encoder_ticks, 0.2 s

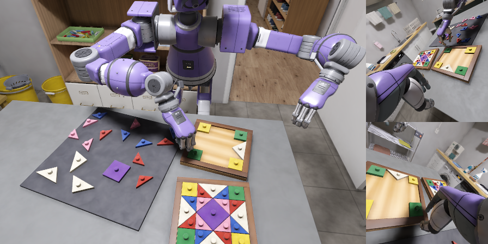R joints 115 30 -86 105 65 -60 35, 526 36 66, 1 1 -100, 69 72 1, 13, tips 15 27 124, 15 67 125, 6 43 74, -10 40 66. L joints 31 82 20 102 104 -78 -29, 446 404 151, 0 0 -100, -76 65 -1, 25, tips 15 -27 124, 21 -67 125, 4 -67 125, -12 -67 122. Torso joints 366. Base. Camera 1040 86 638, -74 -8 -67, -11 99 1
3360,2386,1065,3246,2790,1366,2441,13,15,27,124,15,67,125,6,43,74,-10,40,66,2404,2977,2273,3213,3231,1155,1720,25,15,-27,124,21,-67,125,4,-67,125,-12,-67,122,366,0,0,2048

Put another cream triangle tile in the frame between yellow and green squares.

3350,2476,1081,3256,2846,1386,2342,14,15,27,124,15,67,125,6,44,75,-10,40,66,2404,2978,2272,3214,3231,1156,1721,25,15,-27,124,21,-67,125,4,-66,125,-12,-67,122,366,0,0,2048
